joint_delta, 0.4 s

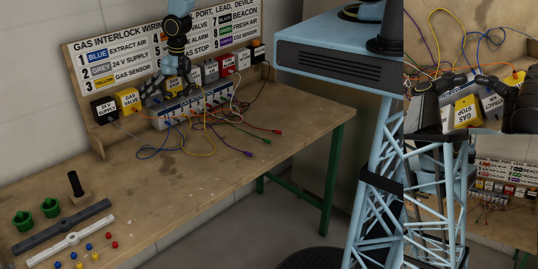R joints -2 56 9 106 -15 10 -35, 711 118 197, 13 9 -99, 56 82 15, 14, tips 0 -19 158, 30 123 158, 0 18 160, -30 125 157. Torso joints 831. Base. Camera -261 834 757, 65 -55 -53, -69 -72 -9

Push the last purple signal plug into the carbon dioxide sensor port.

R387473383620676409730499t500500500i500503497m500501500r500500500 B500500500
